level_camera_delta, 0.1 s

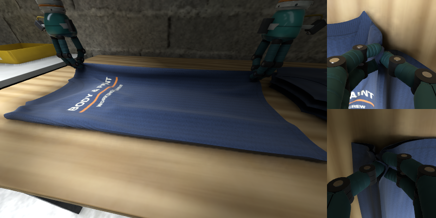R 290 121 338, -1 100 0, -15 0 -99, 0, tips 0 -5 146, 12 9 147, -12 9 147. L -328 121 438, 0 100 0, 17 0 99, 0, tips 0 6 145, 12 -8 147, -12 -7 146. Base. Head 5 38. Camera 184, 0 61 79, 100 0 0

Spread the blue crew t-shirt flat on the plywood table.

R499485487t500525485i500480491m500479490 L497485486500500500500t500476486i500520490m500518491 E499500
